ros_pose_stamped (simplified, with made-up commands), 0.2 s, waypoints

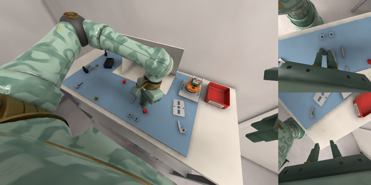R 368 -196 209, 0 1 -100, 93 -37 0, 36. L 353 133 91, -21 10 -97, 46 89 0, 15. Base. Head 30 52. Camera 152 38 465, 53 31 -79, 50 -86 0
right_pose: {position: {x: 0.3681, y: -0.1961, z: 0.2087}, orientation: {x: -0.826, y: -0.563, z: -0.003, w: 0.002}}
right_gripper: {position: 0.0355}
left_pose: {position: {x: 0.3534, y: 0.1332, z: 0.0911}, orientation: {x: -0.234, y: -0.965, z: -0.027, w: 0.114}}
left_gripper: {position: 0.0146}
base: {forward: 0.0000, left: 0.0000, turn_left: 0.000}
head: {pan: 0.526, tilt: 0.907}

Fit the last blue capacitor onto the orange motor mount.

right_pose: {position: {x: 0.3686, y: -0.2167, z: 0.2083}, orientation: {x: -0.826, y: -0.563, z: -0.001, w: 0.001}}
left_pose: {position: {x: 0.3753, y: 0.1063, z: 0.0978}, orientation: {x: -0.426, y: -0.897, z: -0.047, w: 0.105}}
left_gripper: {position: 0.0079}
base: {forward: 0.0000, left: 0.0001, turn_left: 0.000}
